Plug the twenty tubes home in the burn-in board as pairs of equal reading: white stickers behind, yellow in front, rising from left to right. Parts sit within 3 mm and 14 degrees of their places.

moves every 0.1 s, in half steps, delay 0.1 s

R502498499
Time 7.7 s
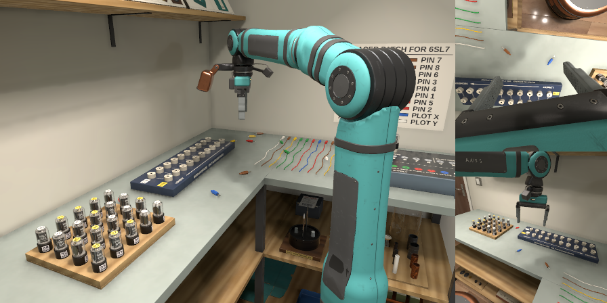C519 R512561525500600500489500401110

B501495500
B503484500
B505468500
R501500502 B508455500
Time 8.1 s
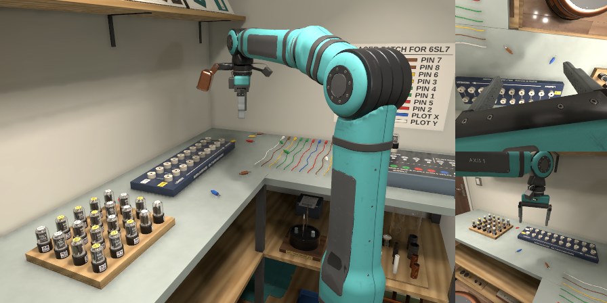C519 R511560529500600500489500401110

B509448500
R502498499 B510447501
B509450501
B507459500
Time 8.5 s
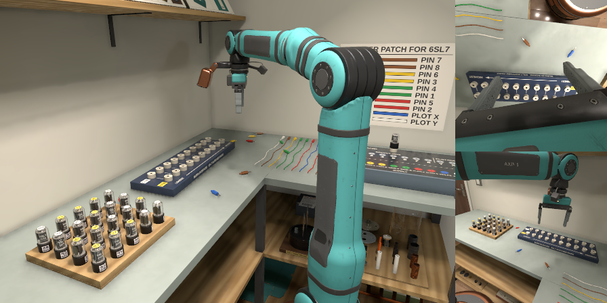C519 R510561552500600500490500401110

B504473500
B502488500
hold
hold
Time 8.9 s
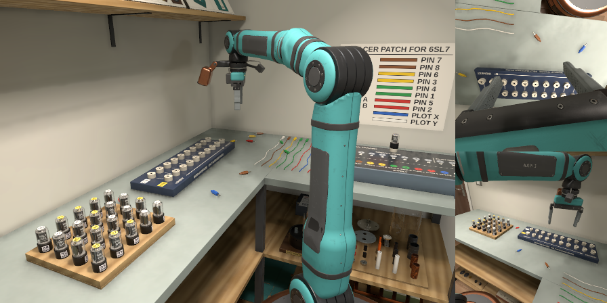C519 R509560562500600500490500401110

hold
hold
R477508462501502502460
R451516426501504502460
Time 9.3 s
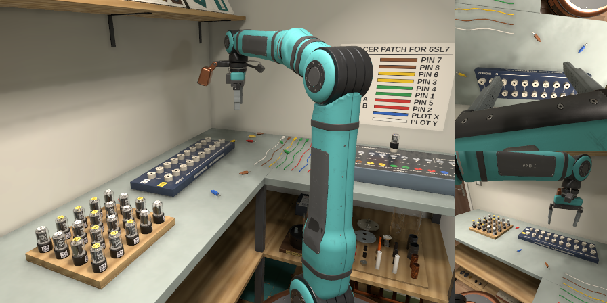C519 R509561562500600500489500401110

R435522398501504504460
R433524399501504504460
R434526401501506504476
R433526402501506504500
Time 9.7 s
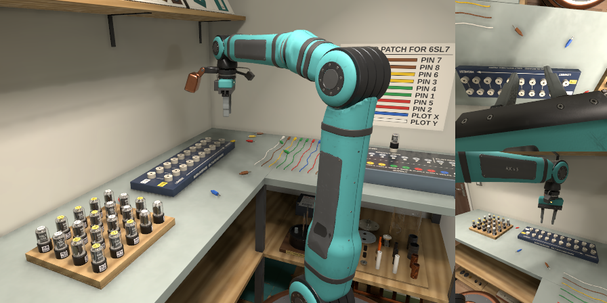C519 R497566544499600501487501401042

R433524399500506506500
R433524399500506506500
R433524399
R432524400501504504500
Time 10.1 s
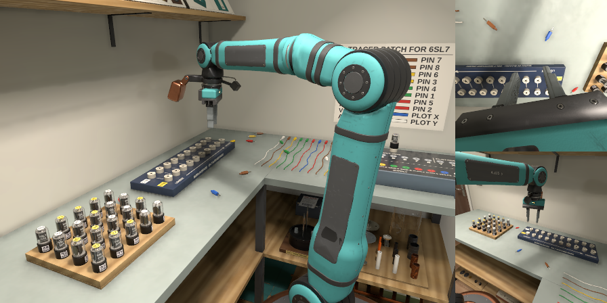C519 R484571525496600502482501402042

R434526401500506506500
R434526401500506506500
R434524401500506506500
R432524400500504506500
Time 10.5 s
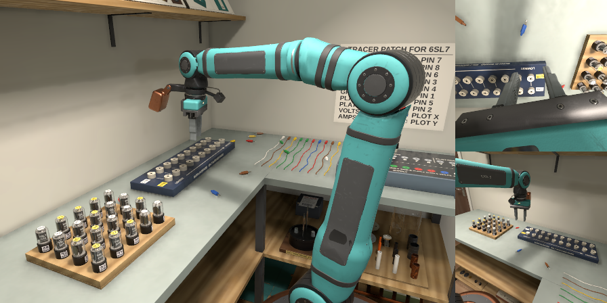C519 R471576507494600502479501402042

R432526400500504506500
R432526400500506506500
R433528402
R433528402500506506500
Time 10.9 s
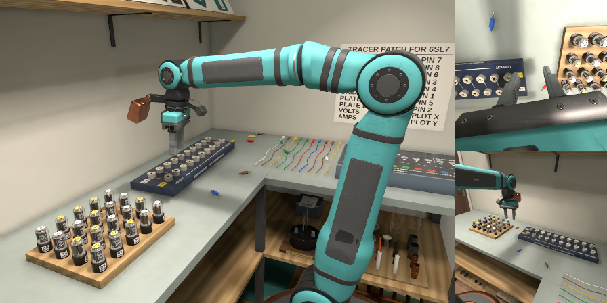C519 R458581488492600503476501403042

R434536403
R436544405500506506500
R435548408
R438548408500506506500
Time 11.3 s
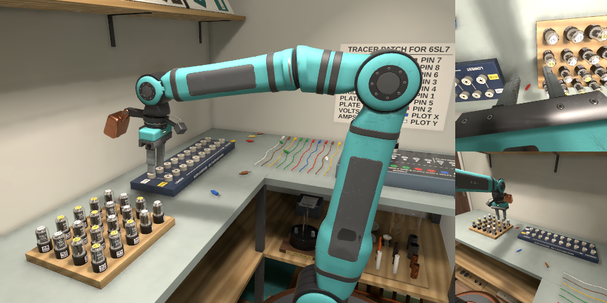C519 R445589470490599504472501404042

R438548408500506506500
R441546411
R456532437498502504500
R478516466497502503500
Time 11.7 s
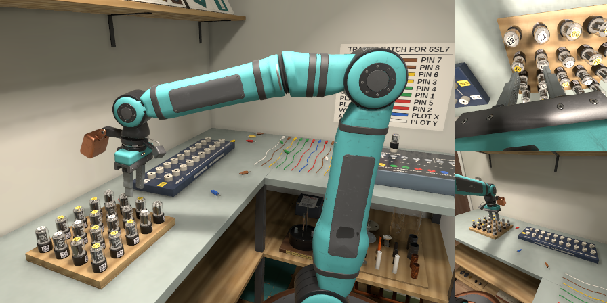C519 R433598453488599505469501405042

R494504490
hold
hold
R502498499
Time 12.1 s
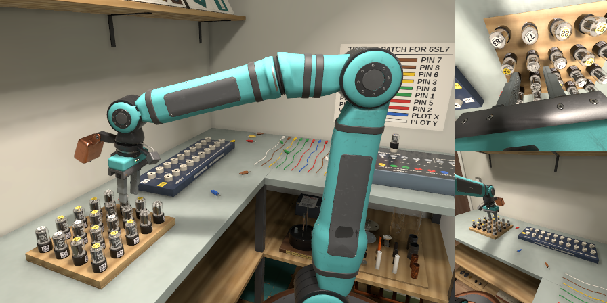C519 R431600451487599504469500405042

hold
hold
hold
R503496500
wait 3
R496518498500498500500
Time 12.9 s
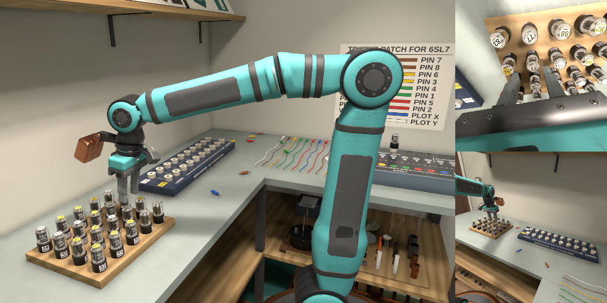C519 R432599451487599504469500405042

R490538495500496500500
R489554496
R492554499
R494548502
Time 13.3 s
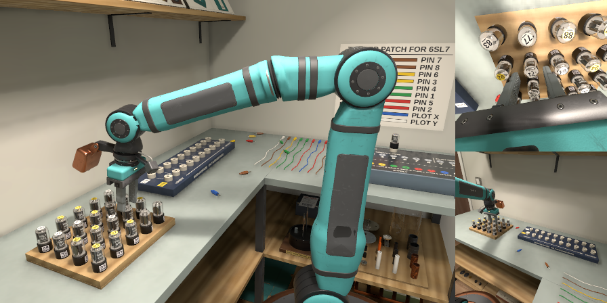C519 R430607450487599504470500404042

R496538501
R497522500501500502500
R500512500
hold
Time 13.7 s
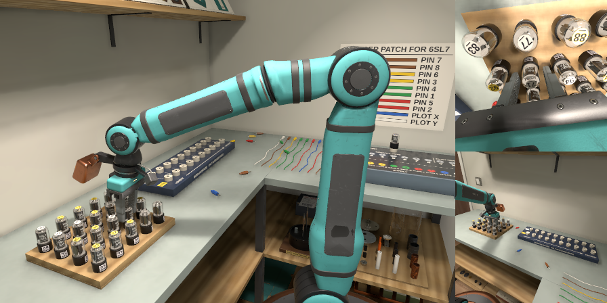C519 R429614451487599504470500404042

hold
hold
R502498499500500500460
R502498499500500500460
R503498500500500500464
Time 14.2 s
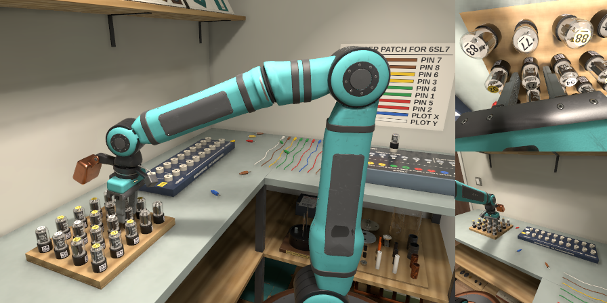C519 R429614451487599504470500404036

hold
hold
hold
R502470499
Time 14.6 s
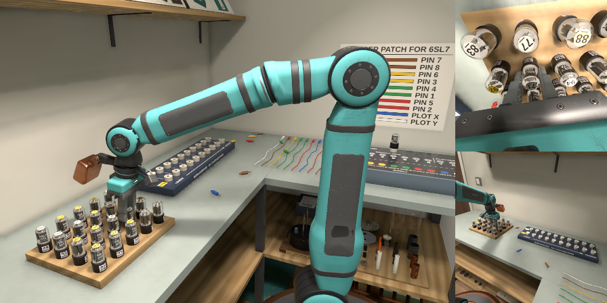C519 R429614451487599504470500404028

R502440499
R502406499
R501390504
R501388523500502500500
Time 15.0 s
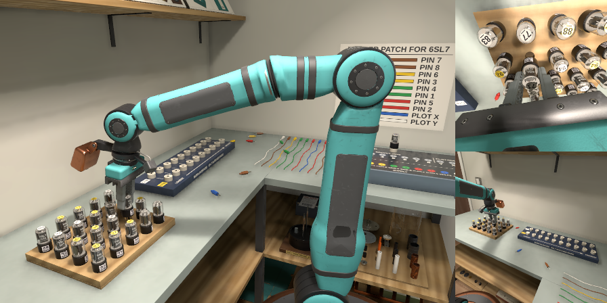C519 R429602450486599504470500404028

R501400547
R499430578500502500500
R499460602500504500500
R498486616
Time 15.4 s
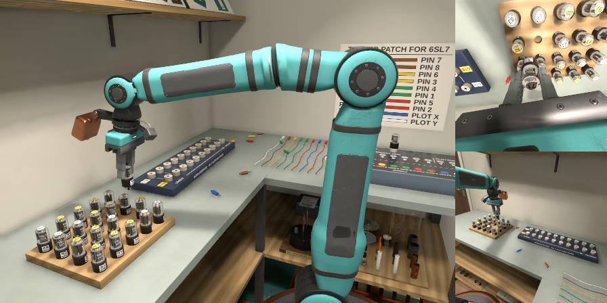C519 R429586461486599504469500405028

R499496620502504499500
R499498620
R500498622503504500500
R500500622
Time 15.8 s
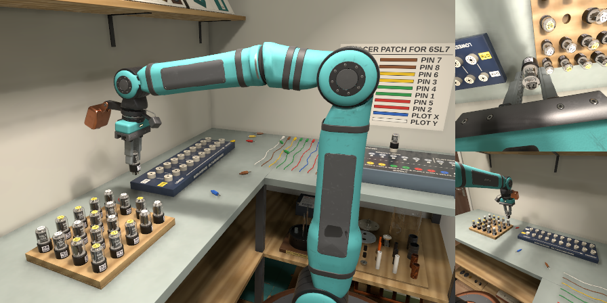C519 R428585484487599504467499406028

R499500620
R499500620502502499500
R499498620502504499500
R499500620
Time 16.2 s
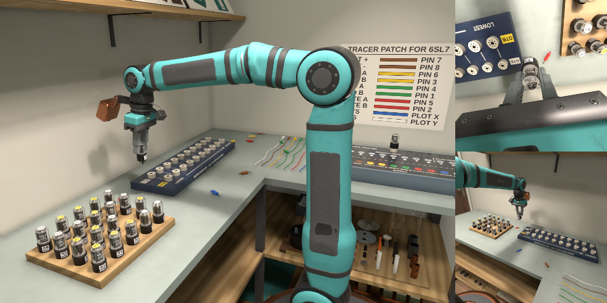C519 R427585507487599504465500406028

R498500613503504500500
R500500579
R500498543
hold
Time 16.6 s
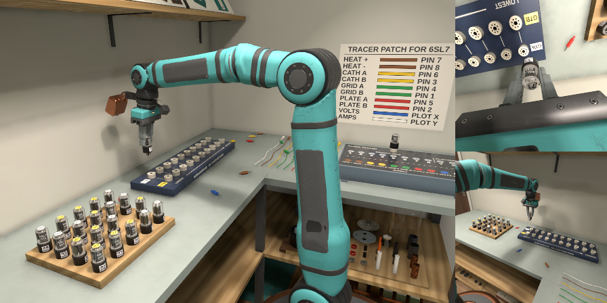C519 R427585526487599505463500407028

R501498502
hold
hold
hold
R502536509
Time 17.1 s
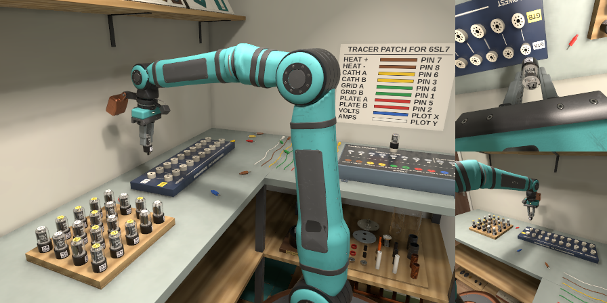C519 R427585526487599506463501407028

R504574517
R504590517
R504572507
R502548499
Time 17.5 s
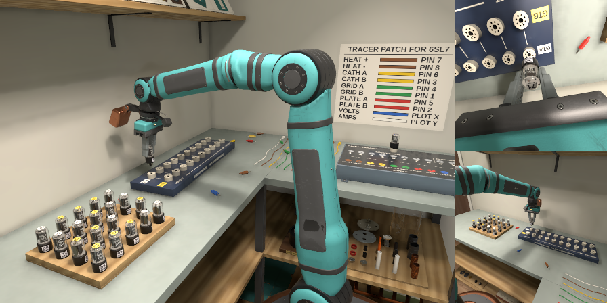C519 R427598529487599505463500407028

R503532497
R503520500
R505512503
R505504503
